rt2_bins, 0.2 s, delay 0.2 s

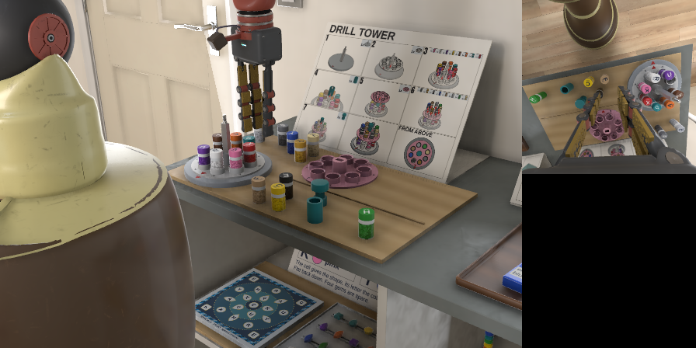R 494 74 163, 0 1 -100, 15 99 1, 36. Base. Camera -297 -745 550, 64 66 -40, 71 -71 -5

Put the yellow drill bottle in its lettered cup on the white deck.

0 124 116 107 128 128 137 186 128 128 128
